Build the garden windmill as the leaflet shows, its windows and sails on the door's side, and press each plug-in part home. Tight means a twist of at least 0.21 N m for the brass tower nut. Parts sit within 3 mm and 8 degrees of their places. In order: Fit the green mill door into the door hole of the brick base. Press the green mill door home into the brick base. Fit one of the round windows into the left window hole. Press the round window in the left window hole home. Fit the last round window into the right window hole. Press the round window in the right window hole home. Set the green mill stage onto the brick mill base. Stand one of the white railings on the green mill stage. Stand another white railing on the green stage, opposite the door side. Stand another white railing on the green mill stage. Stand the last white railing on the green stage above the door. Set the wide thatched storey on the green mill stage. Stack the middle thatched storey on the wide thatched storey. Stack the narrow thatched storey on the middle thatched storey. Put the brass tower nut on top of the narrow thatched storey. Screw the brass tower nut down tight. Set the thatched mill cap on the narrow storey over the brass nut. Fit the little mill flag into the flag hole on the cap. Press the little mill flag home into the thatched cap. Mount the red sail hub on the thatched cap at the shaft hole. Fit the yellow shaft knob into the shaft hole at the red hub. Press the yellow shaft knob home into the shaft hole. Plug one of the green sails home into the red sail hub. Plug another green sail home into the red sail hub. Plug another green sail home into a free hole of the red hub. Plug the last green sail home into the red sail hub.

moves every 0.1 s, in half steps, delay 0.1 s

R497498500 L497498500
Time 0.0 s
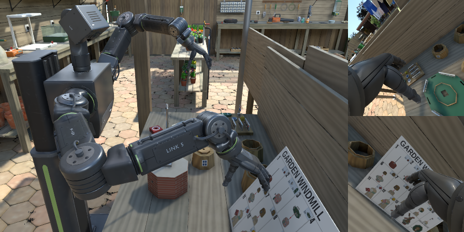C525 R542613388500600500600500502080t513490603i518589604m503590605r489590602l476588586e449584362 L522575549500600500400500498081t513510603i518411604m503410605r489410602l476412586e436531591

Rm500499500
Ri498500500m500484499r500491501l500498501
R499498502i496500500m500463488r500464495l502480506
Ri496500500m501453468r502446473l505455497
Ri497500500m502464463r502457456l506449473
Rm501484473l503468461 L499500502
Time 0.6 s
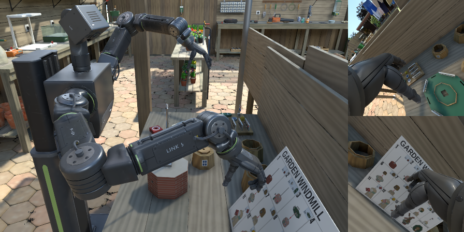C525 R542613388500600500600500502064t513490603i514589604m504545584r490543587l479554589e449584362 L522575549500600500400500498081t513510603i518411604m503410605r489410602l476412586e436531591

Rl502489471
Rm500499495l501499488
Rm500500496r500500496l501500495
Rr500501497l500501497 Lt506497501i500497499m500499500
Rr500501497l500501497 Lt531478501i501492497m500492499r500497499
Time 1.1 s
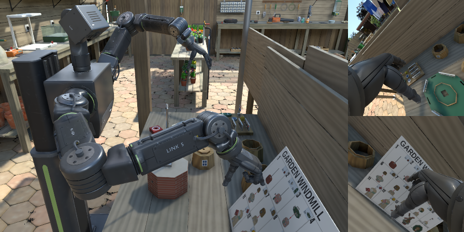C525 R542613388500600500600500502060t513489603i513589604m505536563r491533557l482532552e449584362 L523575549500600500400500498081t513510603i518411604m503410605r489410602l476412586e436531591

Rr500500499 Lt549452489i503479488m500478494r499490496l498496498
Lt542431472i504474481m500472489r497477487l495492494
Lt509425461i504477481m500475486r496474483l492487488
Lt489447469i502488488m500482486r497484488l492488488
Lt483472483i501496496m500492493r499492493l495494494
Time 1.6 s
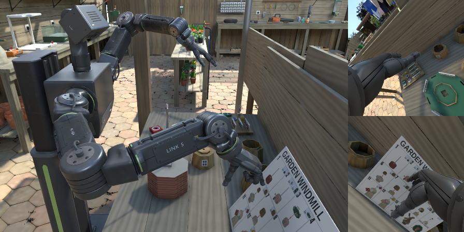C525 R542613388500600500600500502060t513489603i513589604m505537563r491534556l482533550e449584362 L523575549500600500400500498037t565431572i522384587m503379593r486385588l471404580e436531591

Lt489491496i500506504m500499499r500496497l498497497
Lt496502504i498541516m500526516r500507506l499501501
Lt496514514i496574498m501572510r503550518l502521511
Lt489523518i496572462m501587475r505584494l509557505
Lt482524515i497540454m501563453r505574459l513565477
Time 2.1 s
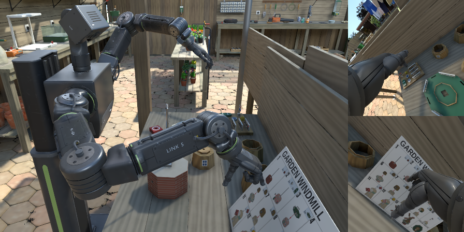C525 R542613388500600500600500502060t513489603i513589604m505537563r491534556l482533550e449584362 L523575549500600500400500498000t548423574i519443596m504425605r488411601l469413585e436531591

Lt483516510i499509471r503538448l510543459
Lt491509504m500503483l506514467
Lt496504502i500500496m500500494l503500485
Lt499503501i500499497m500499495l501499495
R499480502 L495486493t499502500
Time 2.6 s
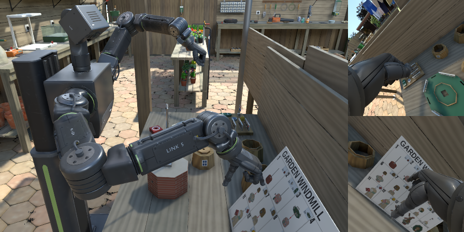C525 R542613388500600500600500502060t513489603i513589604m505537563r491534556l482533550e449584362 L523575549500600500400500498000t530444586i517465555m504467557r492469549l482469548e436531591

R499450502500496500500 L492466482
R499412504503494500500 L488448468
R499384504504492501500e524456513 L486442456e500480482
R500366506504492501500e528436517 L484448446e506470466
R500358506504492501500e527422521 L483460437e514476469
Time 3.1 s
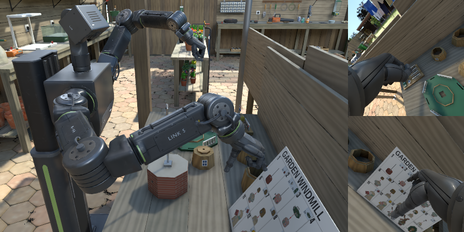C525 R543599388500600502600500505060t513489603i513589604m505537563r491534556l482533550e452581363 L521567543500600500400500498000t529446586i517465554m504466554r492469549l482468546e436528588

R500356506502492501500e526412525 L480472429e518478468
R502356507502490501500e522398533 L478486422
R502364507504490501500e512388537 L478500422
R502376507506488502500e508390542 L478512428e525490471
R501398508507484501500e507406543 L480526435e528500480
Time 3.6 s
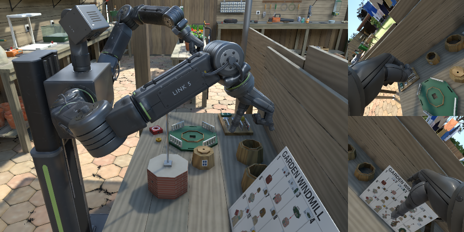C525 R544570389498600504599502512060t513489603i513589604m505537563r491534556l482533550e456562368 L517563528500600501400500498000t529446586i517465554m504466554r492469549l482468546e438523581

R504426511507478501500e511428542 L482540444e538510490
R508454515511472502500e517448541 L484552454e538514493
R513476519514466505500e524458545 L488558463e538516496
R513494522517464505500e529466546 L491548474e530514497
R511508521516464503500e529472546 L495530485e520510499
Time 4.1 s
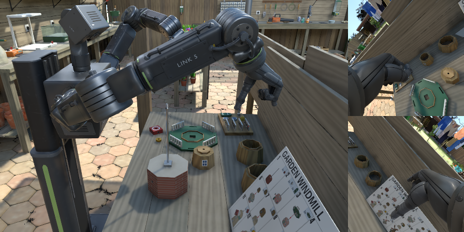C525 R545558392493599511595503531060t513489603i513589604m505537563r491534556l482533550e459547377 L514572517500600500400500498000t529446586i517465554m504466554r492469549l482468546e445524578

R510526519514468502500e528488532
R507544517511470502500e527510518 L496502499
R507574514511474502500e520532496
R505604512510478504500
R505616510509482502500
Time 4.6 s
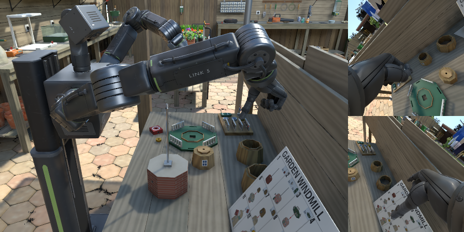C525 R548567396488598519586501552060t513489603i513589604m505537563r491534556l482533550e464545382 L514575515500600500400500498000t529446586i517465554m504466554r492469549l482468546e447525578

R503608508506486502500
R499576507504490501500
R498542506
hold
hold
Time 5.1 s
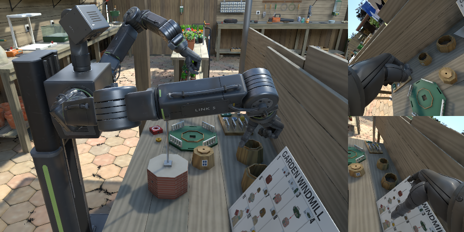C525 R548585397484597521581500559060t513489603i513589604m505537563r491534556l482533550e465554378 L514575515500600500400500498000t529446586i517465554m504466554r492469549l482468546e447525578

hold
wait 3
R495496503 L497498503
hold
hold
hold
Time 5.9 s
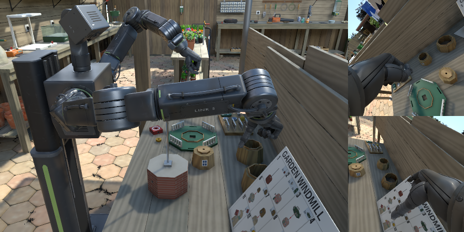C525 R548585397484597521581500559060t513489603i513589604m505537563r491534556l482533550e464555377 L514575515500600500400500498000t529446586i517465554m504466554r492469549l482468546e447525578

hold
B498502504
B494508515
R496496505 B488516531
R494492510 B482524546
B477530558
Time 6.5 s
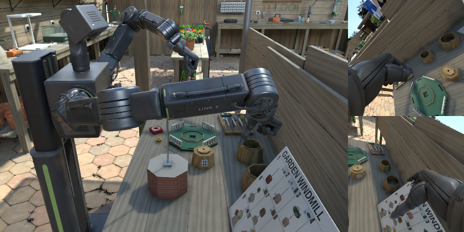C525 R550585406483596521578500562060t513489603i513589604m505537563r491534556l482533550e466554383 L511575522500600501400500493000t529446586i517465554m504466554r492469549l482468546e440525583

B473534566
B471536572
B471537573
L497498497 B472536571
B474533564
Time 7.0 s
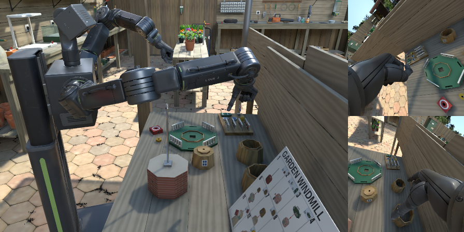C525 R548584463479597516561500579060t513489603i513589604m505537563r491534556l482533550e473554420 L481575566500600500405500470000t529446586i517465554m504466554r492469549l482468546e399525607

B478528555
B483522543
B489514529
B495506514
B504500509
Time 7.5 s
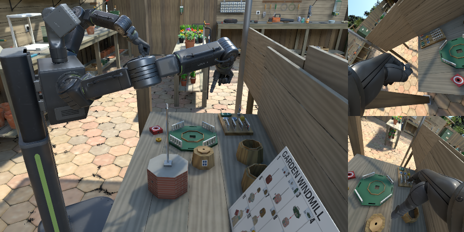C525 R537584504477597511545500589060t513489603i513589604m505537563r491534556l482533550e472555448 L452575594500600500412500453000t529446586i517465554m504466554r492469549l482468546e365525619

B514495516
B525492530
B535489543
B544488554
B550486562
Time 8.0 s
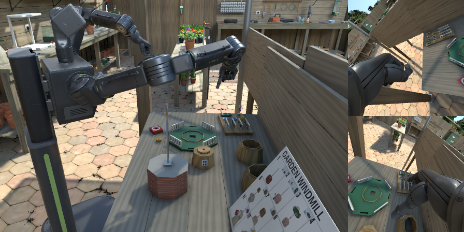C525 R546584520476597510538500593060t513489603i513589604m505537563r491534556l482533550e486555460 L455575602500600500416500445000t529446586i517465554m504466554r492469549l482468546e365525620

B553485566
B554485568
B553485567
B550486563
B545487556
